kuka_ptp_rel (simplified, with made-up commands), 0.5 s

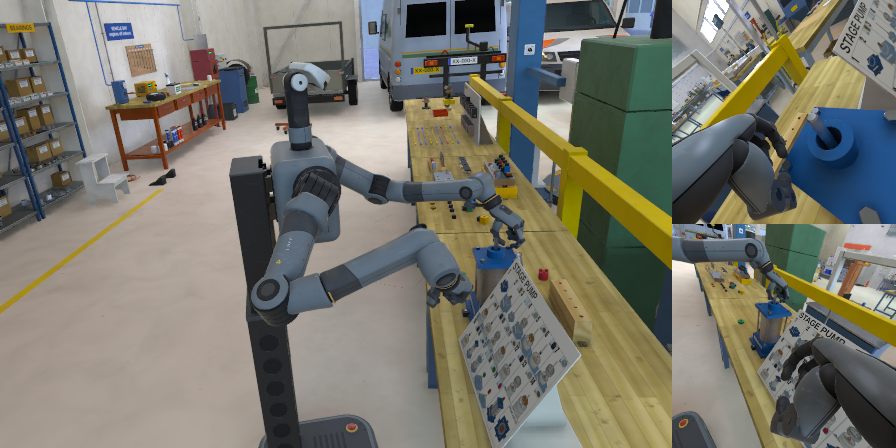R joints -36 48 41 131 100 -81 -12, 329 -381 283, -17 38 -91, 91 42 1, 11, tips 17 28 107, 26 65 108, 6 44 75, -13 40 67. L joints 50 18 -41 76 46 -61 0, 675 -36 225, 4 -4 -100, -67 74 -6, 9, tips 16 -28 107, 25 -63 108, 6 -44 73, -13 -41 65. Torso joints 803. Base. Camera -33 -1383 933, 11 92 -38, 99 -15 -7

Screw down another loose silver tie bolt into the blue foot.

R: PTP_REL {A1 -0.16, A2 -0.05, A3 0.14, A4 0.52, A5 -0.08, A6 0.06, A7 0.33}
R: GRIP(11.0)
L: PTP_REL {A1 -3.04, A2 -4.54, A3 -2.48, A4 1.64, A5 -25.56, A6 -6.92, A7 33.95}
L: GRIP(0.4)
L: SET_thumb({thumb_x 0.4, thumb_y -6.7, thumb_z 0.3})
L: SET_index({index_x -1.9, index_y 8.3, index_z 0.7})
